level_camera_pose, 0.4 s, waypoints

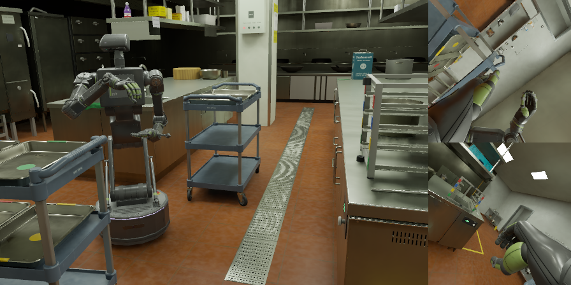R -405 260 1856, 46 79 -40, 60 -62 -51, 26, tips 15 26 125, 21 67 125, 4 67 125, -12 68 122, -28 70 109. L -416 418 2035, -10 -90 -41, 22 -43 88, 28, tips 55 -104 75, 26 -141 101, 5 -153 102, -18 -145 97, -40 -122 86. Base. Camera 1314, -1 26 97, 100 2 0
R399565714546579460560438449026t500500500i500500500m500500500r500500500l500500500 L396605759490410459522457588028t500500500i500500500m500500500r500500500l500500500 B500500500

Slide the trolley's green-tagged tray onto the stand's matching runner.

Ri500501500l500499500 L396604759490409459522457588028i500497496r500501500l500499498 B510510381
